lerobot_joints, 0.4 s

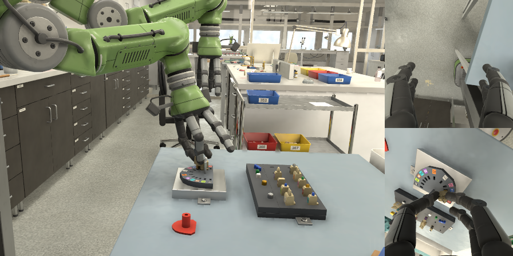R joints -43 -24 50 71 125 112 75, 400 -6 56, 27 -18 -94, -30 92 -26, 9, tips 18 -24 147, 18 1 141, -18 8 146, -18 -99 132. L joints 20 -19 68 61 55 -141 125, 453 333 157, 0 0 -100, 0 -100 0, 126, tips 18 74 147, 18 -74 147, -18 -74 147, -18 74 147. Torso joints 847. Base. Camera 307 -755 298, 9 97 -24, 100 -9 2
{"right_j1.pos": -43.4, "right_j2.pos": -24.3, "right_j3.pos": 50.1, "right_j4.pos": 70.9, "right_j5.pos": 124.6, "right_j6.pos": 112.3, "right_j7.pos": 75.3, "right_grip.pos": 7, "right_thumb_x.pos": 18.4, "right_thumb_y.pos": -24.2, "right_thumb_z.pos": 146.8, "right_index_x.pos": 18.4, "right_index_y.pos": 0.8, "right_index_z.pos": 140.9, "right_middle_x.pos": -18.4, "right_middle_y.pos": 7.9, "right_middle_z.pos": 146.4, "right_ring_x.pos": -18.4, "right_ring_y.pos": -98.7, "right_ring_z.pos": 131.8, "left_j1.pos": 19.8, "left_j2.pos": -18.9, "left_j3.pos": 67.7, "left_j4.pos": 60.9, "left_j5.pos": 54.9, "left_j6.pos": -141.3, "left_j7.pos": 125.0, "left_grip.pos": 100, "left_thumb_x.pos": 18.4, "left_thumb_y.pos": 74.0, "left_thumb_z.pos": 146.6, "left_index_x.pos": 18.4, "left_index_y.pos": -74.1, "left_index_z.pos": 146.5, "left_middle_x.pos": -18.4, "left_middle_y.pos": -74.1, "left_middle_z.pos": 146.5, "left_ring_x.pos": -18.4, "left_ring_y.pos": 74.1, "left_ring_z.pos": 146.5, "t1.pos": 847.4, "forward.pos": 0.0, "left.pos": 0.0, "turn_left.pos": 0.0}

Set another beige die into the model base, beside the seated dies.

{"right_j1.pos": -45.4, "right_j2.pos": -22.5, "right_j3.pos": 48.8, "right_j4.pos": 68.5, "right_j5.pos": 121.9, "right_j6.pos": 112.3, "right_j7.pos": 77.2, "right_grip.pos": 0, "right_thumb_x.pos": 18.4, "right_thumb_y.pos": -14.8, "right_thumb_z.pos": 143.8, "right_index_x.pos": 18.4, "right_index_y.pos": -9.9, "right_index_z.pos": 135.1, "right_middle_x.pos": -18.4, "right_middle_y.pos": 7.8, "right_middle_z.pos": 146.5, "right_ring_x.pos": -18.4, "right_ring_y.pos": -98.7, "right_ring_z.pos": 131.8, "left_j1.pos": 19.9, "left_j2.pos": -18.9, "left_j3.pos": 67.7, "left_j4.pos": 60.9, "left_j5.pos": 54.9, "left_j6.pos": -141.3, "left_j7.pos": 125.0, "left_grip.pos": 100, "left_thumb_x.pos": 18.4, "left_thumb_y.pos": 74.0, "left_thumb_z.pos": 146.6, "left_index_x.pos": 18.4, "left_index_y.pos": -74.1, "left_index_z.pos": 146.5, "left_middle_x.pos": -18.4, "left_middle_y.pos": -74.1, "left_middle_z.pos": 146.5, "left_ring_x.pos": -18.4, "left_ring_y.pos": 74.1, "left_ring_z.pos": 146.5, "t1.pos": 847.4, "forward.pos": -0.2, "left.pos": 0.0, "turn_left.pos": 0.0}
